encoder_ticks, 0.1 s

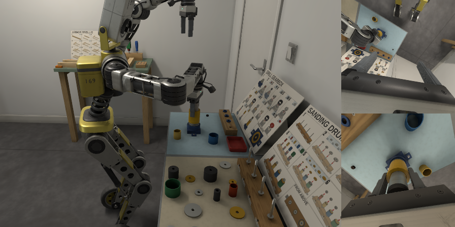R joints 90 54 -89 114 91 -91 -85, 402 -214 104, 0 0 -100, -58 -82 0, 54. L joints 151 -17 -138 38 -9 110 -139, 401 -47 452, 0 0 -100, 0 100 0, 110. Torso joints 372. Base. Camera 38 -1248 613, 21 88 -43, 97 -23 0
3071,2666,1040,3345,3078,1009,1080,54,3765,1860,479,2477,1950,3297,468,110,372,0,0,2048

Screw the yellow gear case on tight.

3078,2666,1032,3344,3082,1012,1387,44,3764,1859,479,2473,1950,3299,468,110,371,0,0,2048
